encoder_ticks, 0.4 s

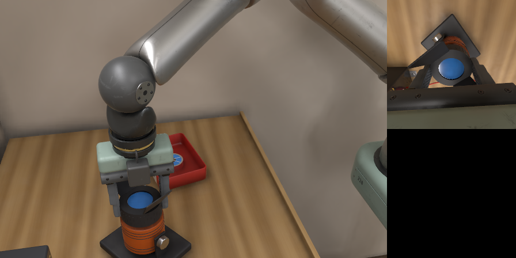R joints 29 51 60 86 -46 70 124, 613 76 113, 0 0 -100, -100 -8 0, 68. Torso joints 511. Camera 600 577 591, -13 -82 -56, -99 16 -1
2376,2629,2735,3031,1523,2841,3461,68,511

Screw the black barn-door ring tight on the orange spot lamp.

2377,2625,2735,3030,1526,2843,3459,86,511
